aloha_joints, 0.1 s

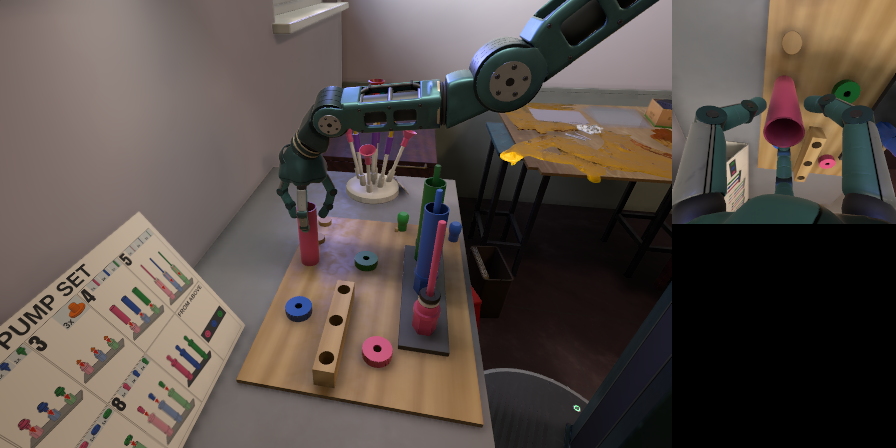R joints -21 38 46 -18 -47 -151, 613 175 131, 0 0 -100, -100 0 0, 51, tips 0 -33 153, 31 18 152, -29 17 153. Torso joints 840. Base. Camera 216 686 549, 44 -70 -56, -85 -52 -2
[-0.363, 0.662, 0.795, -0.319, -0.815, -2.634, 0.35, 0.000, -0.033, 0.153, 0.031, 0.018, 0.152, -0.029, 0.017, 0.153, 0.840, 0.000, 0.000, 0.000]

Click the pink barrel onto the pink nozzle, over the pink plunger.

[-0.363, 0.673, 0.739, -0.333, -0.772, -2.615, 0.28, 0.000, -0.027, 0.153, 0.027, 0.016, 0.153, -0.024, 0.014, 0.153, 0.840, 0.000, 0.000, 0.000]
